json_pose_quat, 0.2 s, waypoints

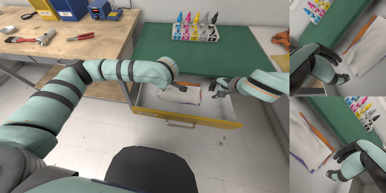R 483 -244 845, -5 -1 -100, 100 6 -5, 29, tips 13 19 104, 18 60 105, 3 60 105. L 489 -20 848, -4 0 -100, -99 13 4, 32, tips 13 -17 105, 18 -62 105, 4 -62 105. Base. Head 10 46. Camera 195 13 1244, 48 12 -87, 17 -98 -4
{"right": {"position": [0.483, -0.244, 0.845], "rotation": [0.015, -0.687, -0.726, 0.019], "gripper": 0.029, "thumb": [0.013, 0.019, 0.104], "index": [0.018, 0.060, 0.105], "middle": [0.003, 0.060, 0.105]}, "left": {"position": [0.489, -0.020, 0.848], "rotation": [0.016, 0.661, -0.750, -0.015], "gripper": 0.032, "thumb": [0.013, -0.017, 0.105], "index": [0.018, -0.062, 0.105], "middle": [0.004, -0.062, 0.105]}, "base": [0.000, 0.000, 0.000], "head": [0.175, 0.802]}

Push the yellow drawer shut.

{"right": {"position": [0.485, -0.244, 0.843], "rotation": [0.017, -0.687, -0.726, 0.021], "gripper": 0.028, "thumb": [0.013, 0.018, 0.105], "middle": [0.004, 0.060, 0.105]}, "left": {"position": [0.492, -0.020, 0.846], "rotation": [0.018, 0.661, -0.750, -0.016]}, "base": [-0.024, 0.000, 0.000]}
